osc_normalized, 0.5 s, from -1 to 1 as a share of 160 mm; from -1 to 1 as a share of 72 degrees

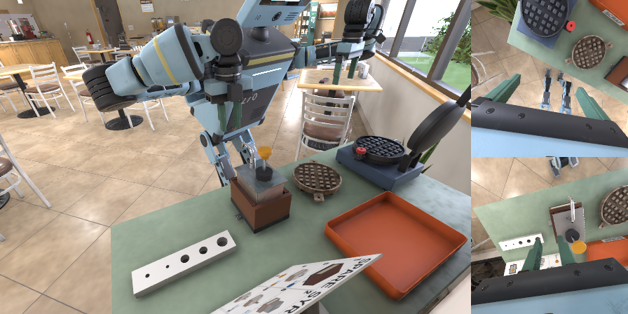R 347 -356 317, 0 0 -100, 25 97 0, 30. L 399 166 358, 0 1 -100, 0 -100 -1, 110. Base. Camera 759 -692 555, -64 54 -54, 66 75 -3

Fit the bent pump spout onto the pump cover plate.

done
